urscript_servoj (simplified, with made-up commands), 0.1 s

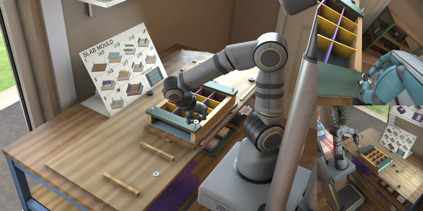R joints -53 -3 -34 130 -28 82 152, 304 -12 119, 6 -4 -100, -50 -87 0, 8, tips 14 24 90, 15 53 92, 5 37 57. Torso joints 541. Base. Camera -187 883 879, 49 -67 -56, -81 -59 -1
servoj([-0.9244, -0.0517, -0.5925, 2.2605, -0.4824, 1.4366, 2.6468])
rq_move(229)
set_thumb([0.014, 0.024, 0.090])
set_index([0.015, 0.053, 0.092])
set_middle([0.005, 0.037, 0.057])
set_torso([0.541])
set_base([0.000, 0.000, 0.0000])

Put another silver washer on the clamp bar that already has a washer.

servoj([-0.9241, -0.0420, -0.5917, 2.2673, -0.4784, 1.4218, 2.6510])
rq_move(240)
set_thumb([0.014, 0.026, 0.089])
set_index([0.015, 0.049, 0.090])
